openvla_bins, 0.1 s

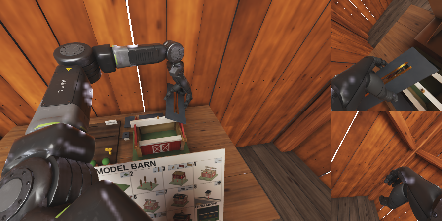R 540 77 126, 22 33 92, 36 -90 24, 40, tips 15 20 124, 21 74 125, 4 74 125, -12 75 122, -27 77 109. L 48 -44 604, -37 67 64, -93 -30 -22, 89, tips 15 3 125, 25 -101 125, 1 -101 126, -10 -40 66, -22 -39 60. Base. Head 35 42. Camera 1437, -1 -74 -67

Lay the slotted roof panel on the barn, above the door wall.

128 128 128 128 128 128 106 128 128 128 128 128 128 128 128 128 128 128 128 128 128 128 123 132 122 129 140 145 197 128 128 128 128 128 128 128 128 128 128 128 128 128 128 128 128 128 128 128 128
